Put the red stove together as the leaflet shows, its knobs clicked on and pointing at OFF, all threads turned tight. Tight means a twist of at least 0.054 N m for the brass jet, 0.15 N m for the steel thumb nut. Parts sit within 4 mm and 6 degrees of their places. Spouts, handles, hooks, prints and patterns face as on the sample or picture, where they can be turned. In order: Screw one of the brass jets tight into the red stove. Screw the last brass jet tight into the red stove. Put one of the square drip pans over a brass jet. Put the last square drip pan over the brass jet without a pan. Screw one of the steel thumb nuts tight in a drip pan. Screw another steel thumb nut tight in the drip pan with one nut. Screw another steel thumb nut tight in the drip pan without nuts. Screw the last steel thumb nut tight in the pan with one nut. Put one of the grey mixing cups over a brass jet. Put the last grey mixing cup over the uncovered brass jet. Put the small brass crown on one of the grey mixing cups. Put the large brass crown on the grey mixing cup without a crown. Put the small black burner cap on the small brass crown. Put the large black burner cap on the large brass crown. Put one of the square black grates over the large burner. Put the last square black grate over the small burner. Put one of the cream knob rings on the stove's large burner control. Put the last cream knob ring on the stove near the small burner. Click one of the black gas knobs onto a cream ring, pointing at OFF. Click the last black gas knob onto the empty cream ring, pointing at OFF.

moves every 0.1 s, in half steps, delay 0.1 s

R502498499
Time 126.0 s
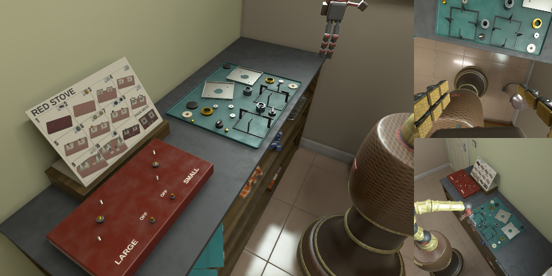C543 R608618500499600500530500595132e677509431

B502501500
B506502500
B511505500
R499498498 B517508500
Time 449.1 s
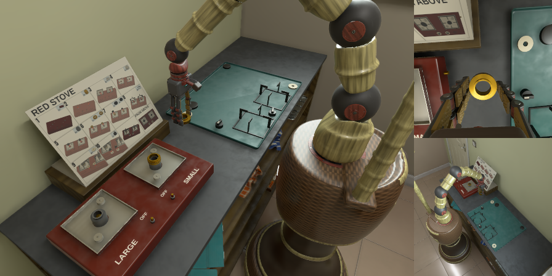C543 R470671468500600501554500584056e546534439

R445462391
R445464391
R444468389
R444474389
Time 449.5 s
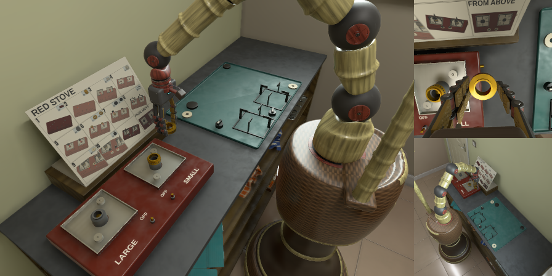C543 R458664444500600500554500584056e542533428

R443482387
R443488387
R443492387
R443496387
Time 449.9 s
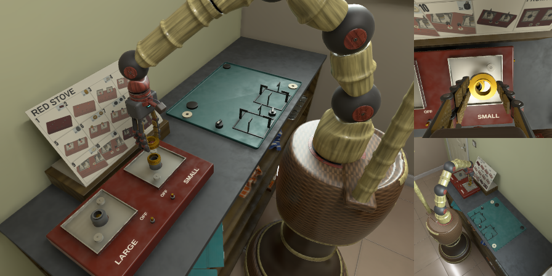C543 R445661420500600500554500584056e536537418

R444500386
R444500386
R443500387
R444500389
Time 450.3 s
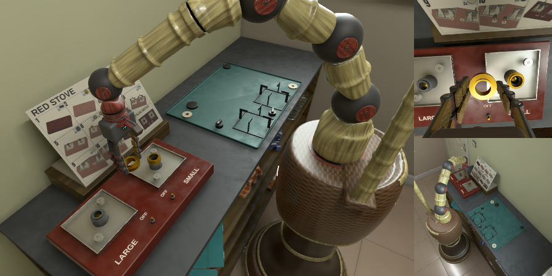C543 R433661395500600500554500584056e527544407

R447504394
R452508403
R460512417
R467518433
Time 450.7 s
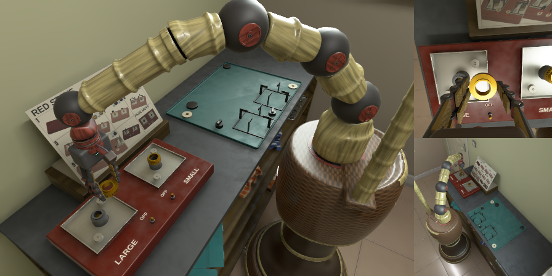C543 R421663372500600500554500584056e518556395

R477522453
R487524470
R495520487
R501512497
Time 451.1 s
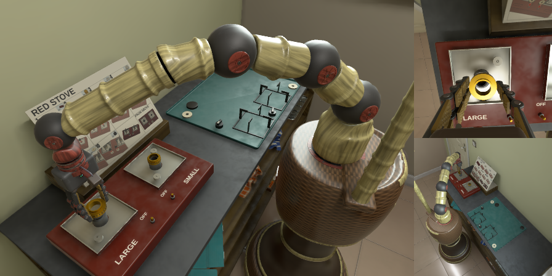C543 R415668361500600500554500584056e513566389

R503502501
hold
hold
hold
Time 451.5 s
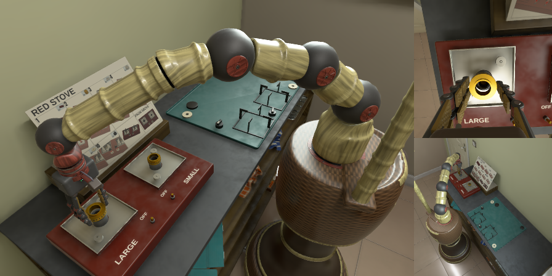C543 R415671360500600499554501584056e512567389

hold
R505494504
R506494506
hold
hold
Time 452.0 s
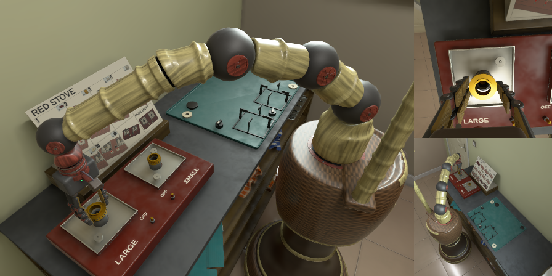C543 R415671361500600499554501584056e512567389

hold
R501498502
R501500502
R503504501
R504506502
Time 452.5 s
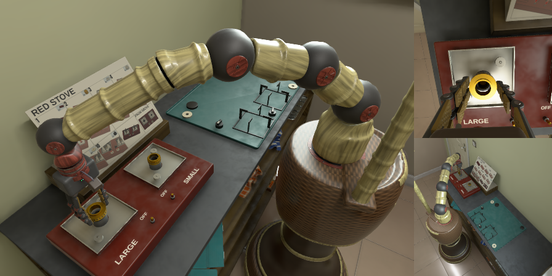C543 R415671361500600499554501584056e512568389

R504506502
R504506502
R503504501
R503504501
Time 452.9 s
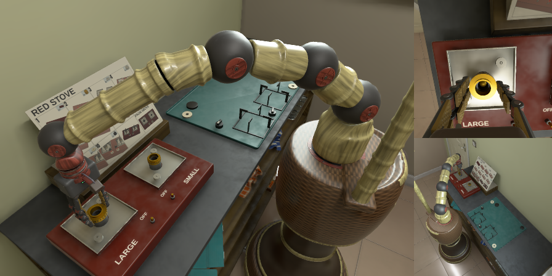C543 R415673361500600499554501584056e512569389

hold
R505496501
hold
hold
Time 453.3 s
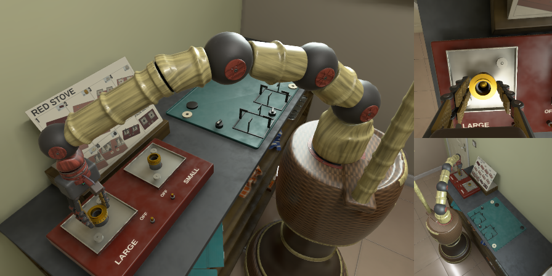C543 R415675361500600499554501584056e511569389

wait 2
R503498501501500502512
hold
R504498502500500500500
hold
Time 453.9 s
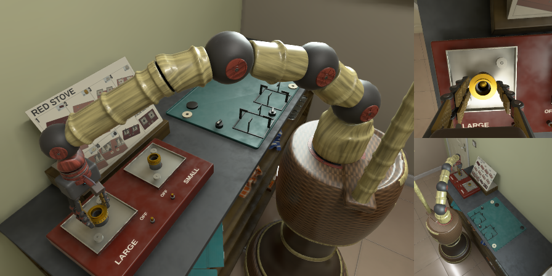C543 R415675361499600500554501584057e512569389

hold
hold
hold
hold
R503482501
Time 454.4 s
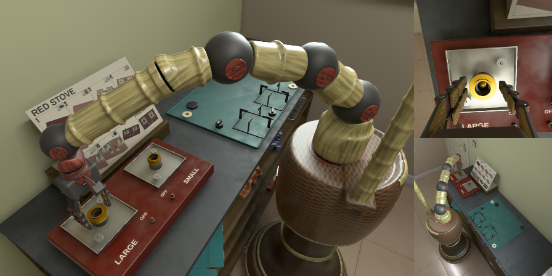C543 R415675361500600499554501584068e511569389

R504466502500500500485
R509444511500498500500
R521434527500496500500
R542438559498496501500
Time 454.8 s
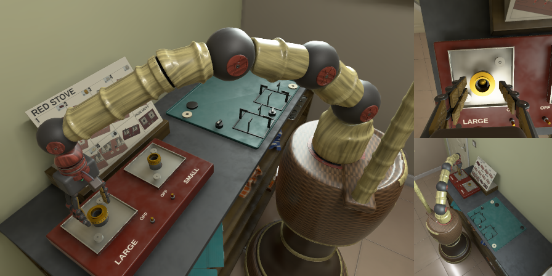C543 R415669361500600500554500584068e513566389

R560456590500494500500
R570472607500492500500
R569484613500492500500
R567490614501492497500
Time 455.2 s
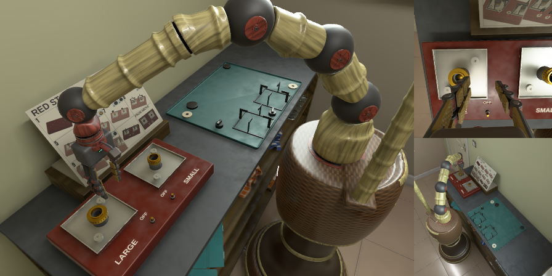C543 R426660378498600499550502587053e523550399

R564492613501492497500
R561492615502492499500
R560490618502492499500
R559490619502492499500
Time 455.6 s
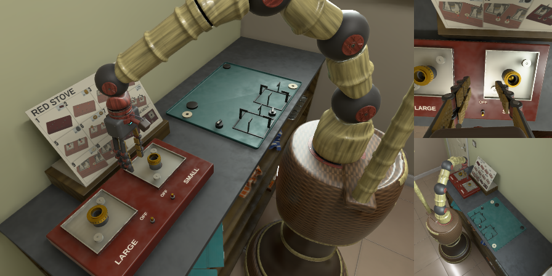C543 R439659402498600499545502589053e533539410

R556490618502492499500
R552492620502492499500
R548490620502492499500
R547492623502492499500
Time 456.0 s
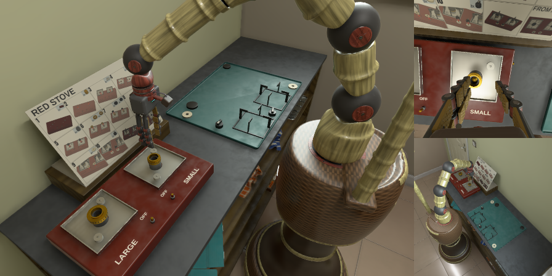C543 R450657427498600499539502592053e542533421

R547492623502492499500
R542496619502494499500
R536504609502494499500
R527518589502494499500
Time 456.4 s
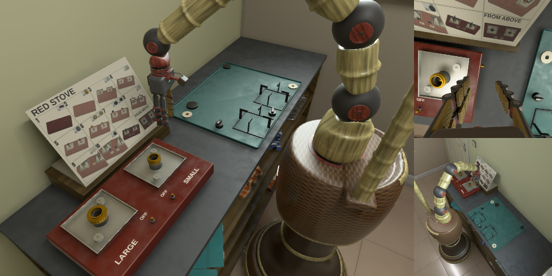C543 R460656452498600499534502594053e547530431

R519526563
R511526535502496499500
R505518513
hold
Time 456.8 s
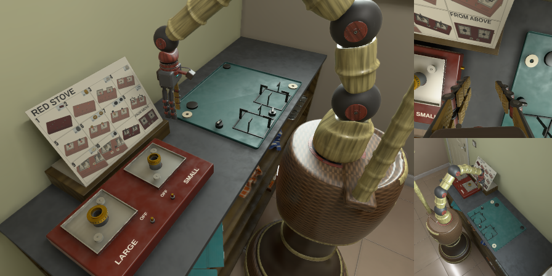C543 R464661467499600499531501595053e547533438

R502500499503500501500
hold
hold
R501496502
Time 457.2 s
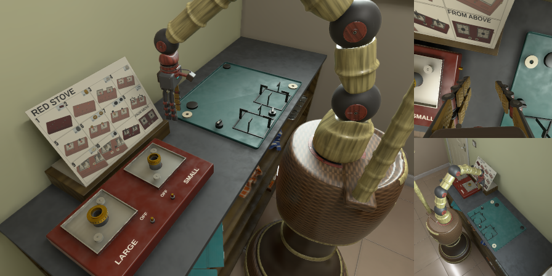C543 R464663467499600500530500595053e546533438

hold
hold
hold
hold
B499497500
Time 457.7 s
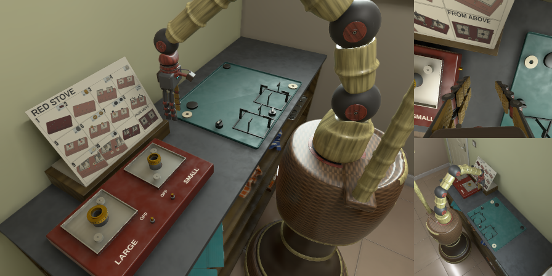C543 R464663467499600500531500595053e546533438

B498489500
B495478500
R504496507 B492467500
B489458500
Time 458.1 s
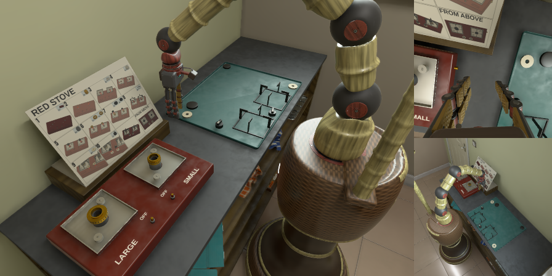C543 R466663472499600500530500595053e548533442

B488450500
B487445500
B486443499
B486443499
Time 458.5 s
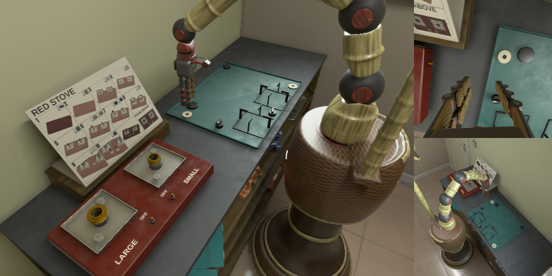C543 R478663491499600500531500595053e559533459

B487446500
B489452500
B491461500
B493471500
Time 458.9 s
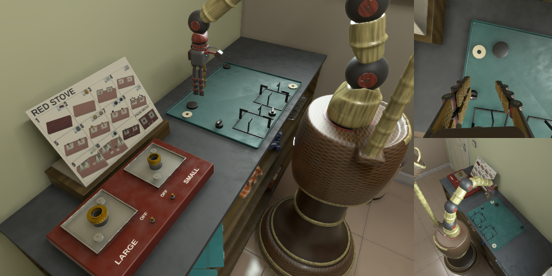C543 R490663511499600500531501595053e571533479

B496482500
hold
hold
hold
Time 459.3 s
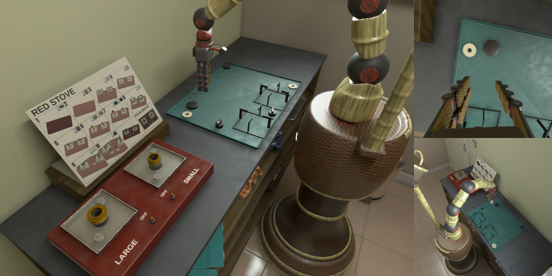C543 R493663516499600500531501595053e575533487

hold
hold
R505484509
R507474517500498500500
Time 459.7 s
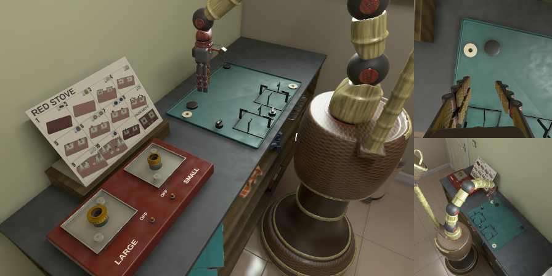C543 R493663516499600500531500595053e575533486

R512472540500496500500
R521480567500496500500
R529494597500494500500
R533506615500492500500
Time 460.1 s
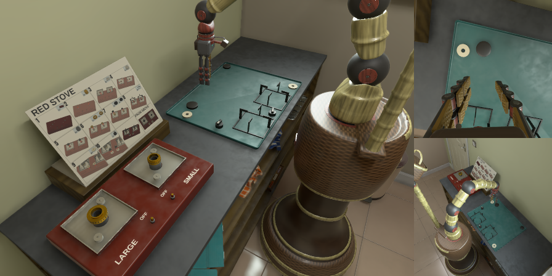C543 R496658526499600500528500596053e578532489

R536514623500492500500
R536518623500492500500
R537520622502492499500
R536522620503494501500
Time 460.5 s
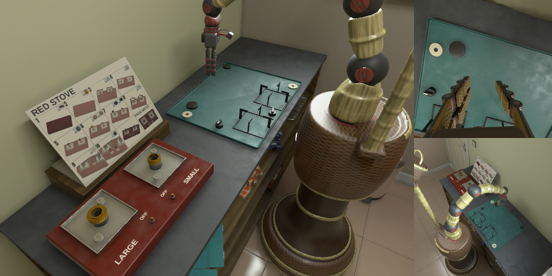C543 R503662552499600499522501598053e578536501

R536520620503494501500
R536520620503492501500
R535520621503492501500
R534520620502492499500
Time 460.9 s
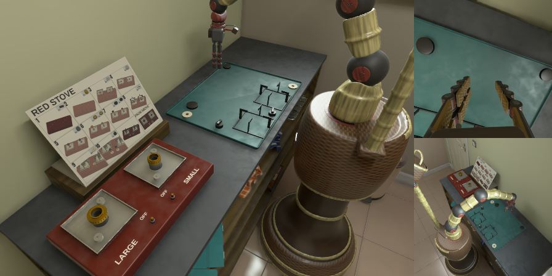C543 R510667578499600499517501599053e578543515

R535520619502492499500
R535520619503492501500
R535520619503492501500
R534520617503492501500
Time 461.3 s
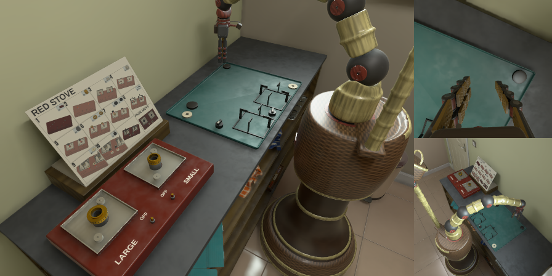C543 R517672604499600499511501599053e579554530

R531526607503494501500
R526530594503494501500
R520534569
R515536545504496500500
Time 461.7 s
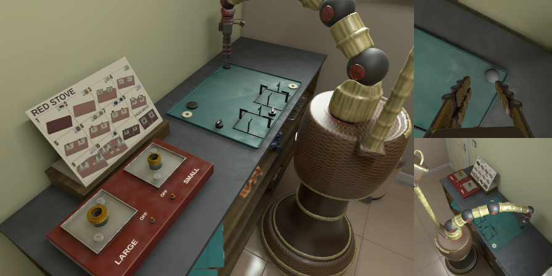C543 R523678626499600499506501600053e580568545

R508528521
R503516505503498501500
R499504498
hold
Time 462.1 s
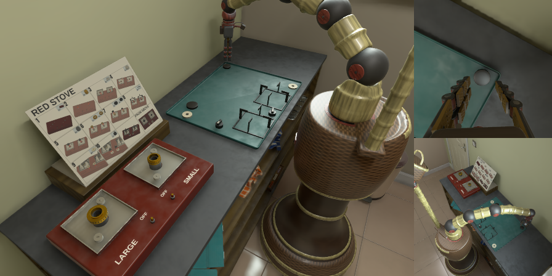C543 R524684631499600500505500600053e580575549

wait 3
R502496496
R503496493
hold
R501494495
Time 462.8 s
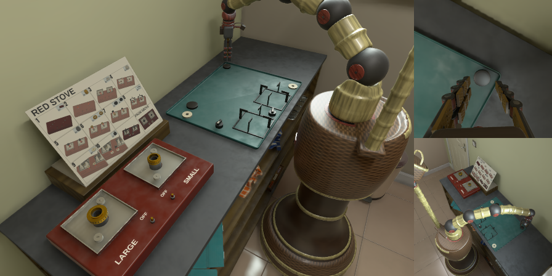C543 R524685631499600500505500600053e580575549

hold
hold
R501510497
R498526497
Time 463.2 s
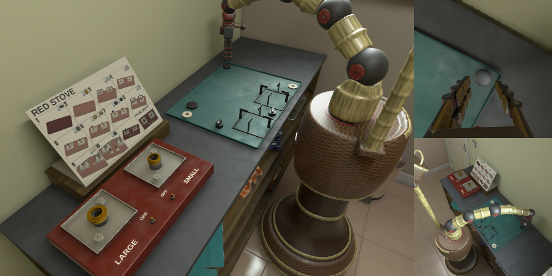C543 R524684631499600500505500600053e580575549

R498540497
R499544498
R501540497500500500500
R502530496
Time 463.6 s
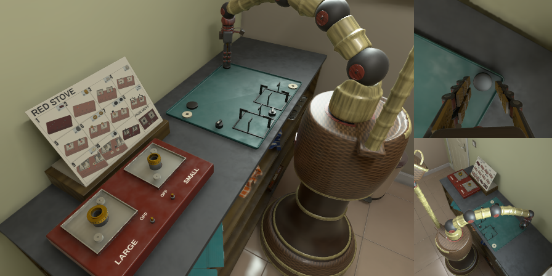C543 R524692631499600500505500600053e579580550

R502518496
R502508496
R502502496
hold
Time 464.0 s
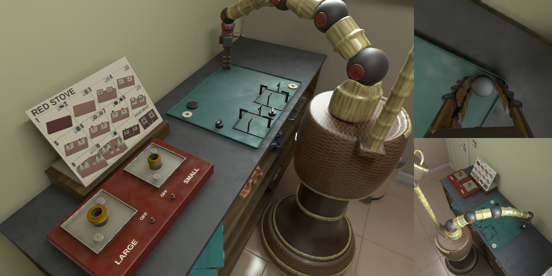C543 R524698631499600500505500600053e578583551

R501496497500500500487
hold
hold
hold
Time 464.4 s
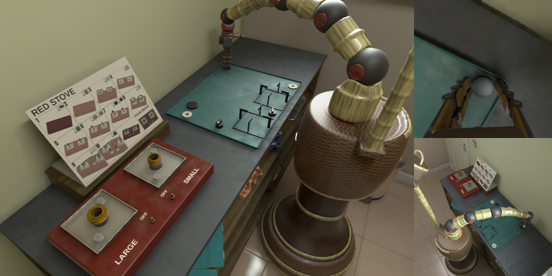C543 R524698631499600500505500600053e578584551

hold
hold
hold
R502496496500500500492
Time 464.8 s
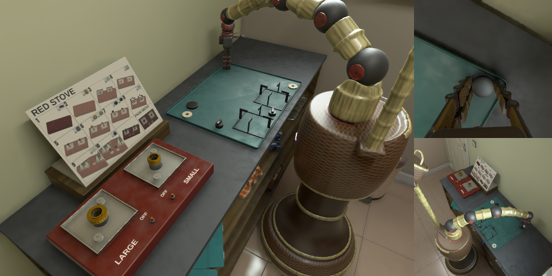C543 R524698631499600500505500600045e578584551

hold
hold
hold
hold
R501496497500500500504
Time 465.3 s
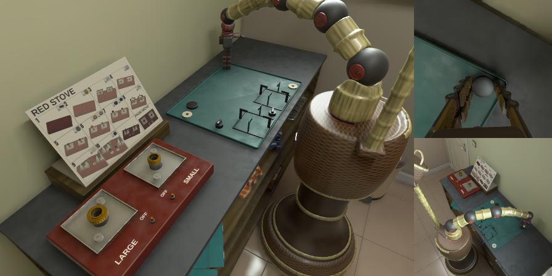C543 R524698630499600500505500600045e578584551

hold
hold
R502482496
R501464495
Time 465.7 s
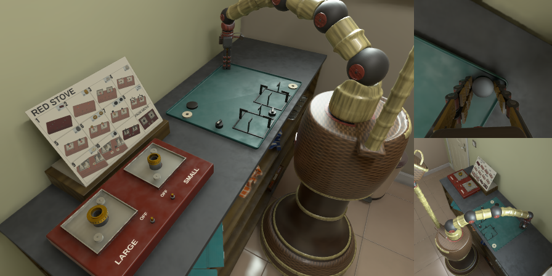C543 R524698630499600500505500600045e578584551

R498442480
R493430460
R484426426
R476432393
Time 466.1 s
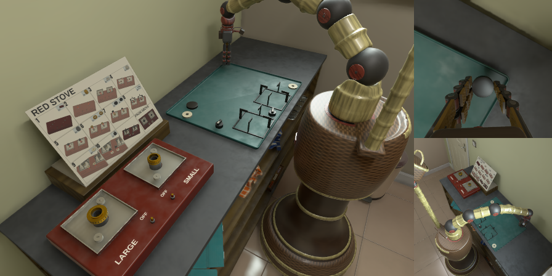C543 R522687625499600501505500600045e579575547

R473442376
R471448373
R471452373
R471454373
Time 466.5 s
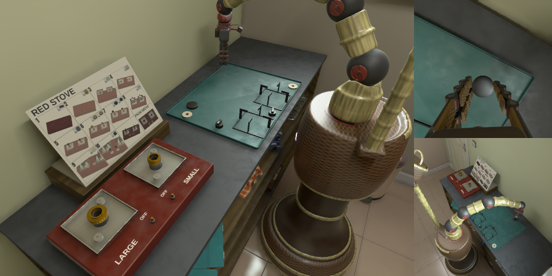C543 R516676600499600501505499600045e579556532

R471454373
R471454373
R470452371
R470454371
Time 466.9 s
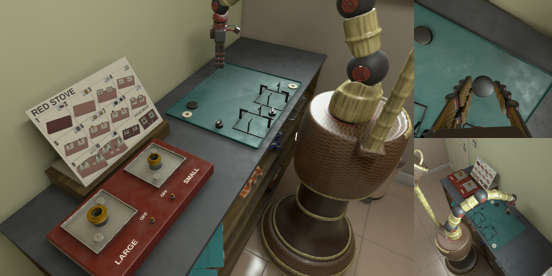C543 R510667574499600501505499600045e579543516

R470460376
R474470385
R478486404
R484504426
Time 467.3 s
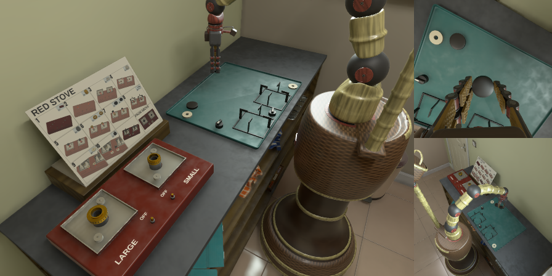C543 R504660549499600501505499600045e580535501

R492514458
R497516483
hold
hold
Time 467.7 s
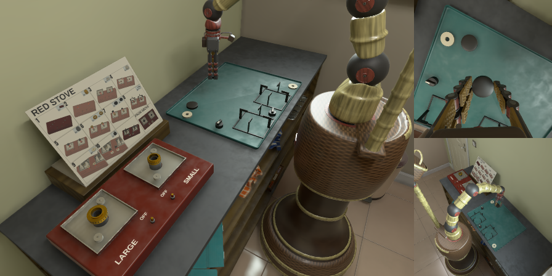C543 R502663541499600500505500600045e579534497

R503496501
hold
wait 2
R503498501
hold
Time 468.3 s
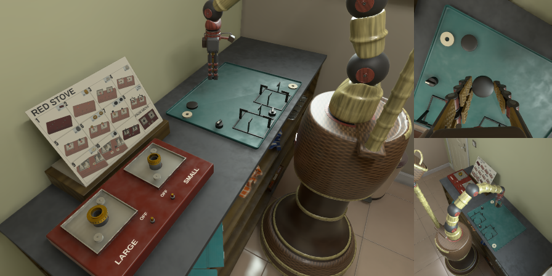C543 R502663541499600500505500600045e579534498

hold
hold
B501503500
B503514500
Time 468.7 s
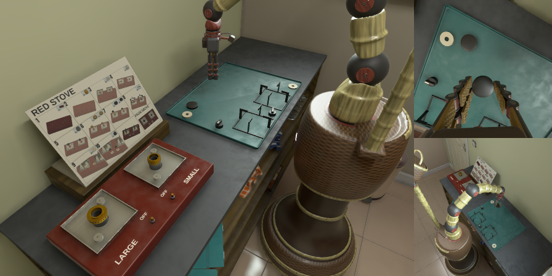C543 R502663541499600500505500600045e579535498

B507528500
B510542500
B512552500
R500496496 B514558500
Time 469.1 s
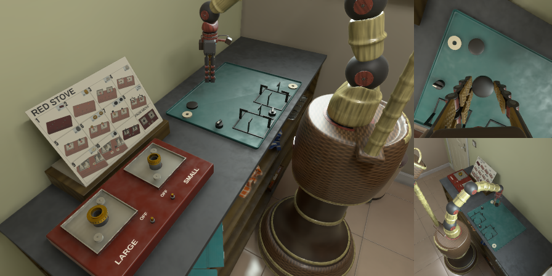C543 R497663533499600499505501600045e573535488

B514558500
B513554500
B511545500
B508533500
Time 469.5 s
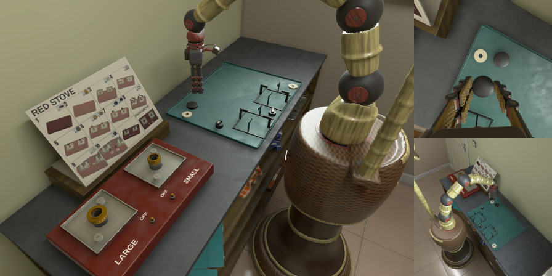C543 R484663511499600500505500600045e561535468

B504519500
hold
hold
hold
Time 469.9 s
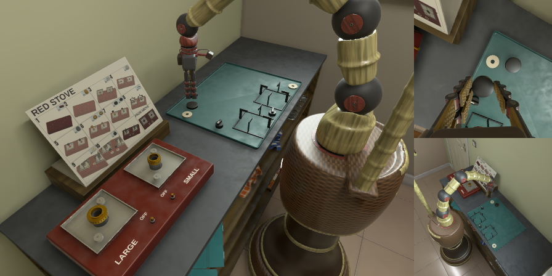C543 R479663502499600500505500600045e556534459

hold
hold
hold
hold
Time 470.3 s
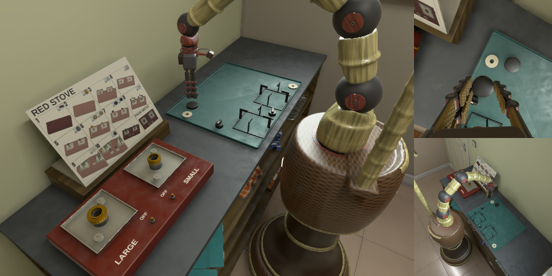C543 R479663503499600500505500600045e556535459

hold
R501484495
R500472484
R495466456
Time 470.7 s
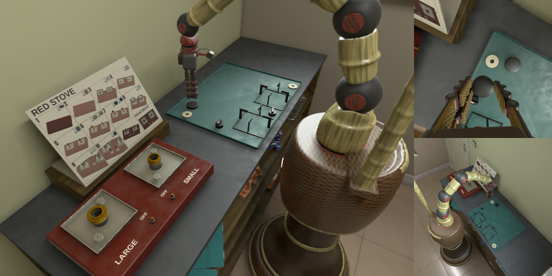C543 R479662503499600500505501600045e556534459

R492470428
R483478396
R478490376
R470500367
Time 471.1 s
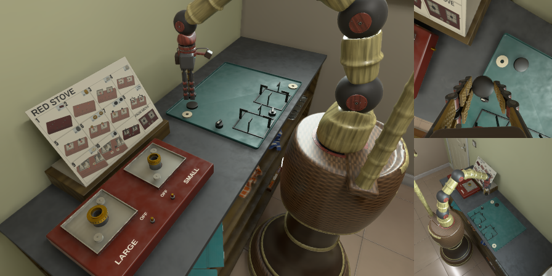C543 R477657489499600500505500600045e558530451

R466504369
R461504372
R457502372
R453502374498500501500
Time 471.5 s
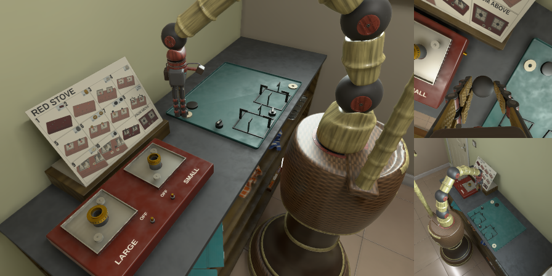C543 R470658461500600500505500600045e555530440

R450504376
R449506383
R449508395
R455512413
